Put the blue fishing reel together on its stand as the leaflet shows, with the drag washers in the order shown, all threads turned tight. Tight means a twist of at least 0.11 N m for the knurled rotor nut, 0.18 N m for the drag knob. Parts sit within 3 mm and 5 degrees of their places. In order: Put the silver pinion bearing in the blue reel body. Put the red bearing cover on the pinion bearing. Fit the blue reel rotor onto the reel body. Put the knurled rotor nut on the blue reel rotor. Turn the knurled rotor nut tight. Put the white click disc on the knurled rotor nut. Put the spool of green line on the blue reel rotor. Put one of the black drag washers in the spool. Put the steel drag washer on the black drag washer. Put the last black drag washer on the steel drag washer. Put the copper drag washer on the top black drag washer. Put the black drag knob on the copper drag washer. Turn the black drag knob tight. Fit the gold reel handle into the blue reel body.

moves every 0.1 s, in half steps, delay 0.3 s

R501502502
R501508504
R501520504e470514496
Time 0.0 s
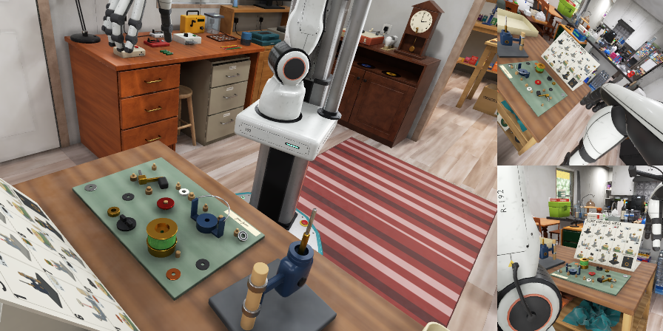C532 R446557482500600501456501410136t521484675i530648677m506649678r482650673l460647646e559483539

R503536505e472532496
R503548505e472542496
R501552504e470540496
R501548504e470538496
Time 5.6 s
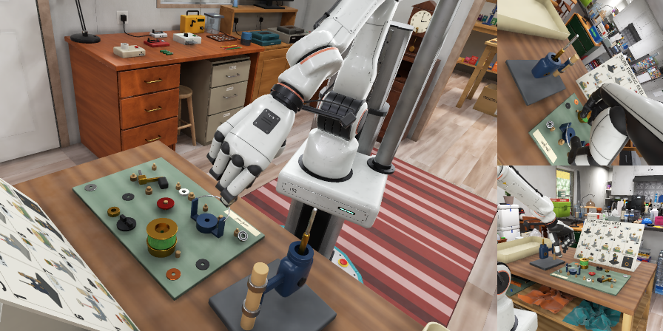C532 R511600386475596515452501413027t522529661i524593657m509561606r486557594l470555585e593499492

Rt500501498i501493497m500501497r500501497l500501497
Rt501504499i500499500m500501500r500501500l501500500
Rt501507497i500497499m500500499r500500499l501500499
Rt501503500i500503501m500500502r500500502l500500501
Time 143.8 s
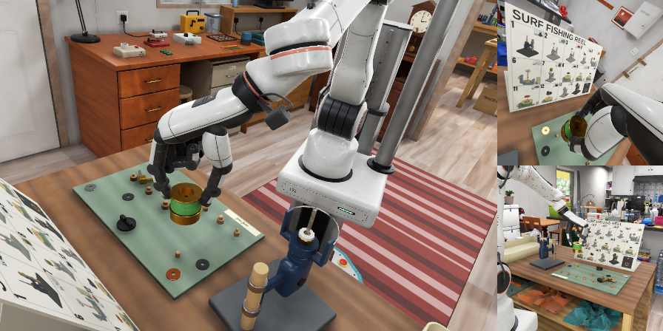C532 R489586369499600499401499510026t521534676i521598678m509564589r486561579l469559572e575499461

R582422479
R585426478
R589434477
R591448477
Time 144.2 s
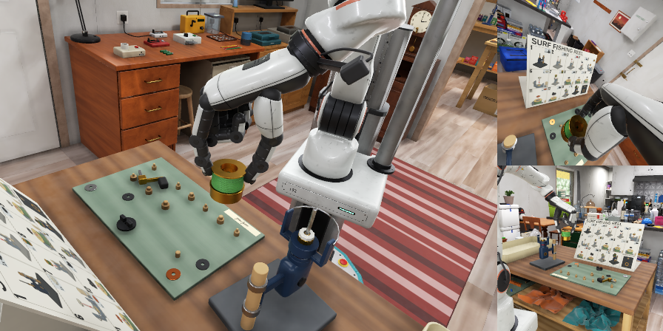C532 R505568365499600499401499511026t521534676i521598678m509564589r486561579l469559572e579498465

R587466478
R581486479
R567502483
R551512489
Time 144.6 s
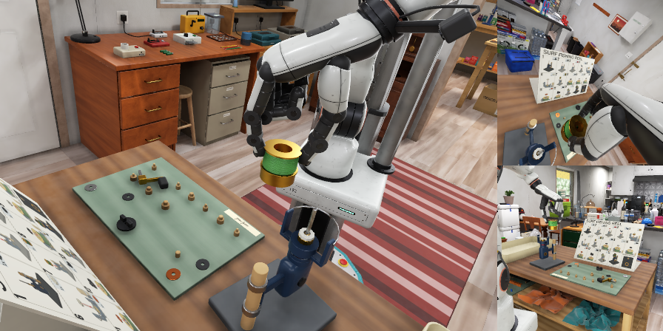C532 R524555360499600499401499511026t521534676i521598678m509564589r486561579l469559572e581498466

R533512494
hold
R506502500
hold
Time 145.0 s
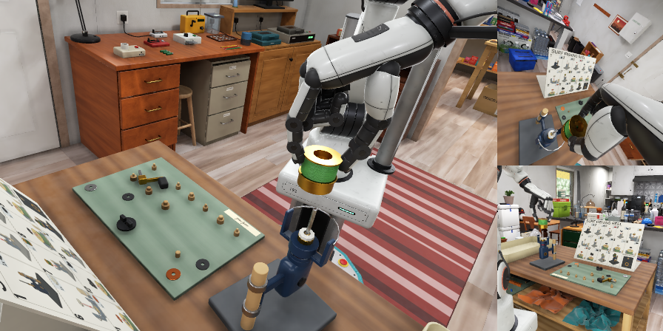C532 R536555356499600499401499511026t521534676i521598678m509564589r486561579l469559572e583498463

hold
hold
R504504495
R502508486
R501512482502500501500
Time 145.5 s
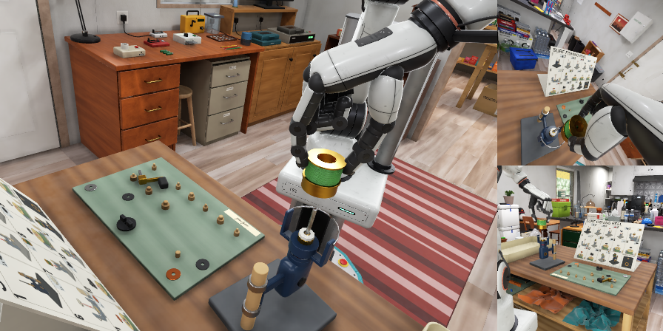C532 R536555356500600500401500510026t521534676i521598678m509564589r486561579l469559572e583498463

R502514484501500502500
R502514484501500502500
R502512484
R502516486499500502500
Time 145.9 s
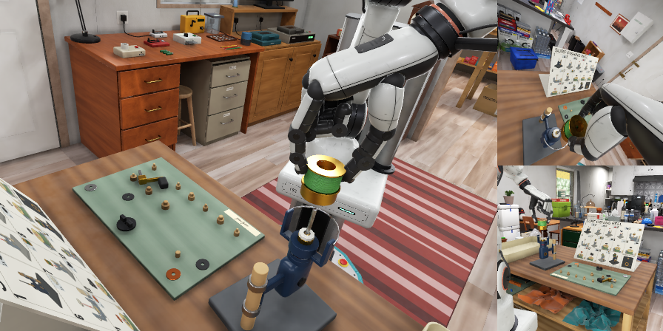C532 R536557353500600501401499510026t521534676i521598678m509564589r486561579l469559572e583499460

R503518490499500502500
R504520495
R502522499
R504520501
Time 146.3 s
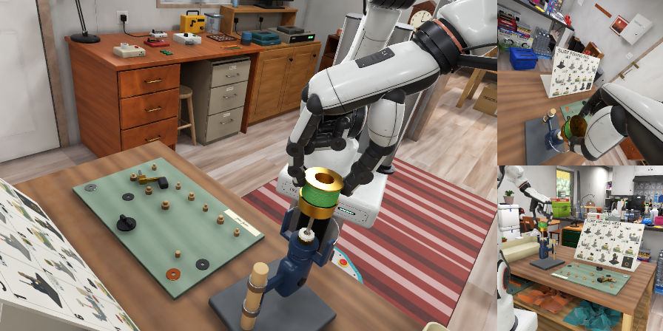C532 R536560349498600501401498510026t521534676i521598678m509564589r486561579l469559572e582500456

R504518501
R504520501
R503524503
R504528501
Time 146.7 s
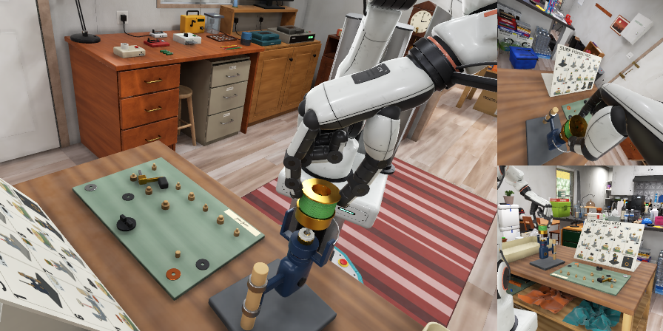C532 R535565349498600501401498511026t521534676i521598678m509564589r486561579l469559572e582500455

R504530501
R504530501
R503526503
R503522503
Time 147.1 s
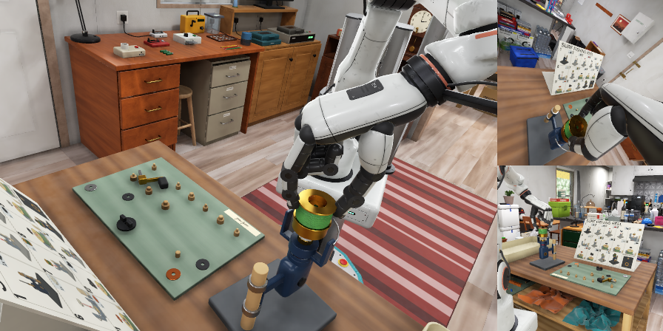C532 R535570349498600501401498510026t521534676i521598678m509564589r486561579l469559572e582500455

R504516501
hold
hold
R504500501
